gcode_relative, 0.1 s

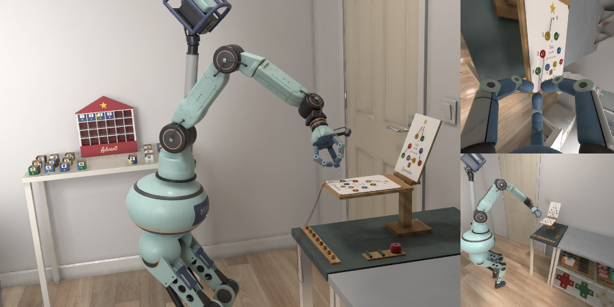R 607 -136 1024, 42 -58 -70, -16 -81 57, 14, tips 0 -15 132, 13 7 133, -13 7 133. Base. Camera 901 -1901 1517, -34 91 -24, 94 34 -7

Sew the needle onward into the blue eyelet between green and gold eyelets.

G91 G1 X-0.1 Y2.3 Z-0.2 A-3.4 B2.0 C3.1 S14.1
